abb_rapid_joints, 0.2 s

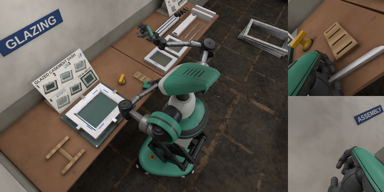R joints -30 101 50 125 11 -51 153, 606 -297 395, 88 42 -22, 48 -80 37, 11, tips 17 29 107, 17 66 108, 6 44 74, -10 40 66, -21 39 59. L joints 81 -1 -98 102 34 -94 100, 379 -163 -4, -1 0 -100, -100 8 1, 10, tips 17 -29 107, 18 -65 107, 6 -44 74, -10 -40 66, -21 -39 60. Torso joints 203. Base. Camera -43 623 1263, 27 -47 -84, -82 -57 5
T_ROB_R: MoveAbsJ [-29.6,101.0,49.6,124.8,11.4,-51.1,152.8], vmax, fine, tool0;
T_ROB_R: g_MoveTo 11.0;
T_ROB_R: Set_thumb [17.2,28.7,106.9];
T_ROB_R: Set_index [17.4,65.6,107.8];
T_ROB_R: Set_middle [6.4,43.8,73.9];
T_ROB_R: Set_ring [-9.6,40.4,65.8];
T_ROB_R: Set_little [-21.4,39.3,59.4];
T_ROB_L: MoveAbsJ [80.8,-1.5,-97.6,101.5,33.7,-93.6,99.8], vmax, fine, tool0;
T_ROB_L: g_MoveTo 10.3;
T_ROB_L: Set_thumb [17.4,-29.0,106.5];
T_ROB_L: Set_index [17.6,-64.9,107.4];
T_ROB_L: Set_middle [6.4,-43.7,73.8];
T_ROB_L: Set_ring [-9.9,-39.9,66.0];
T_ROB_L: Set_little [-21.0,-38.9,59.7];
Set_torso [202.8];
Set_base [0.0,0.0,0.0];

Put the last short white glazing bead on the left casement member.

T_ROB_R: MoveAbsJ [-29.6,101.1,49.6,124.7,11.4,-51.0,152.8], vmax, fine, tool0;
T_ROB_R: g_MoveTo 11.5;
T_ROB_R: Set_thumb [17.3,28.4,106.2];
T_ROB_R: Set_index [17.3,66.0,108.1];
T_ROB_R: Set_middle [6.3,43.9,73.5];
T_ROB_R: Set_ring [-9.7,40.6,65.1];
T_ROB_R: Set_little [-21.2,39.3,59.5];
T_ROB_L: MoveAbsJ [80.8,-1.5,-97.6,101.4,33.8,-93.5,99.7], vmax, fine, tool0;
T_ROB_L: g_MoveTo 4.7;
T_ROB_L: Set_thumb [17.4,-32.7,106.5];
T_ROB_L: Set_index [17.6,-60.4,107.8];
T_ROB_L: Set_middle [6.4,-43.7,73.9];
T_ROB_L: Set_little [-21.6,-38.7,59.7];
Set_base [0.0,-0.1,0.0];
